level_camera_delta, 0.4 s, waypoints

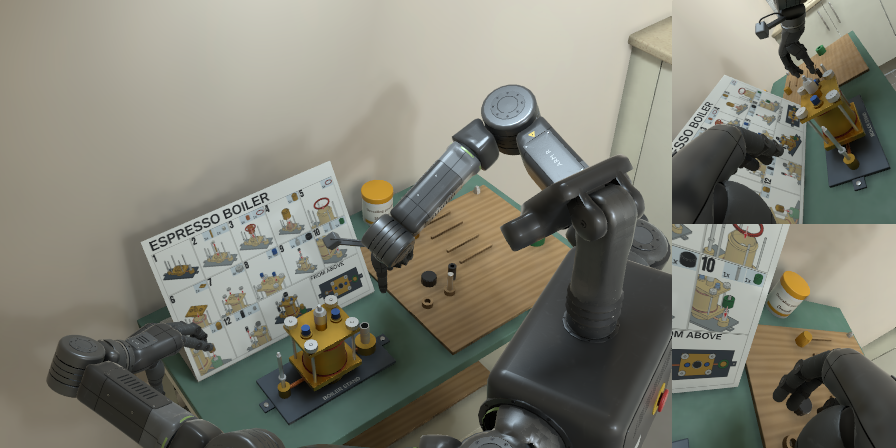R 30 1144 1133, -2 100 1, 13 -1 99, 45, tips 15 17 124, 24 77 126, 6 77 125, -10 40 66, -21 39 59. L -318 1073 857, 19 96 21, -61 28 -74, 96, tips 15 12 123, 21 -106 124, 4 -106 125, -13 -107 122, -28 -104 102. Base. Camera 1281, -4 66 75, 100 6 0

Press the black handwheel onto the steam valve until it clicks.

R597585602499502498501t500499500i500500500m500500500r500500500l500500499 L500499500500500500500 B500500500
